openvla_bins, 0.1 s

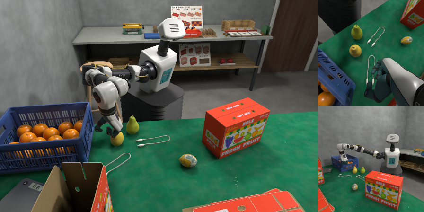R -235 119 932, -59 72 37, 75 32 58, 13, tips 17 27 107, 18 67 108, 6 43 74, -10 40 66, -22 39 60. Base. Camera 781, 0 -84 -55

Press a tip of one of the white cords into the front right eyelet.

132 133 130 136 104 121 36 128 128 128 128 128 128 128 128 128 128 128 128 128 128 128 128 128 128
